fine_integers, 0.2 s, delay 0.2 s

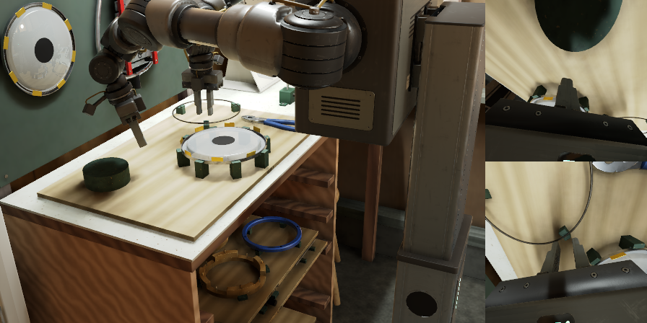R 603 -272 987, 0 0 -100, -99 -12 0, 25. L 609 29 1009, -24 -14 -96, 69 -72 -7, 0. Base. Camera -238 1077 1576, 43 -80 -43, -89 -45 -4
60290,-27178,98728,23513,-20780,45,2454,60906,2931,100884,28458,11606,-4382,0,0,0,0

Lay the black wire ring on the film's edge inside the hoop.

60269,-27403,98753,23533,-20797,26,2454,60944,2701,100915,28486,11618,-4358,0,5,-1,-1562
